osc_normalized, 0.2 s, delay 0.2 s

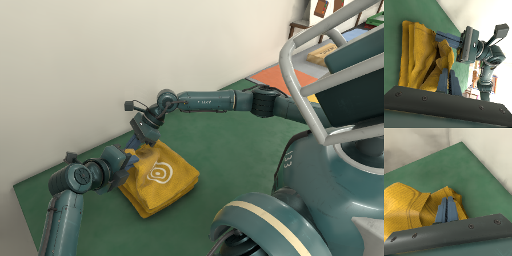R 563 191 83, 15 70 -70, 98 -21 0, 2. L 459 219 142, 36 -77 -52, -11 -59 80, 5. Base. Camera -24 410 638, 61 -50 -62, -65 -76 -1

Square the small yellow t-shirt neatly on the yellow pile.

[0.008, -0.024, -0.020, 0.000, 0.000, 0.000, 0.95, 0.000, 0.000, 0.000, 0.000, 0.000, 0.000, 0.92, 0.000, 0.000, 0.000]
